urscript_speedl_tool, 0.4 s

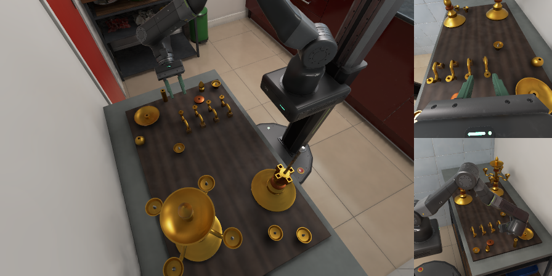R -144 597 600, 30 66 -69, -92 0 -39, 42. Base. Camera 1581, -4 84 54, 100 4 0

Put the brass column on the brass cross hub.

speedl(in_tool([-0.182, 0.097, -0.159, 0.00, 0.00, 0.00]), a=5)
rq_move(157)
set_base([0.000, 0.000, 0.000])
